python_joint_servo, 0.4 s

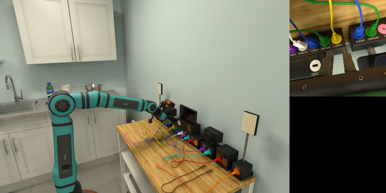R joints 10 0 108 -6 25 7, 793 -132 956, 72 -16 -68, 22 98 0, 22. Camera -49 -911 1482, 60 76 -27, 78 -62 -3
arm.servo_j([0.166, -0.006, 1.889, -0.100, 0.431, 0.126])
arm.gripper.move(0.022)

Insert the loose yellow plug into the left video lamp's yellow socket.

arm.servo_j([0.219, -0.082, 1.945, 0.487, 0.531, -0.661])
